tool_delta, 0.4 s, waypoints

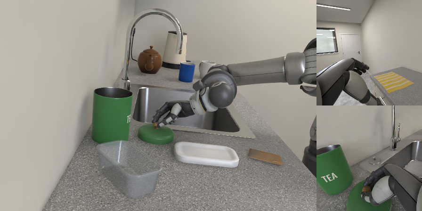R 38 337 898, -64 64 -42, -53 3 85, 12, tips 14 25 104, 20 48 105, 5 50 105, -9 36 47, -18 35 43. L 669 71 729, -70 67 -25, 5 39 92, 81, tips 13 10 103, 18 -89 104, 3 -90 105, -11 -90 102, -24 -88 86. Camera 1290, 3 30 95, 99 -12 0

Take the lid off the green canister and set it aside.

R500500500500500500502t500499500i500501500m500501500r500500500l500500500 L500499500
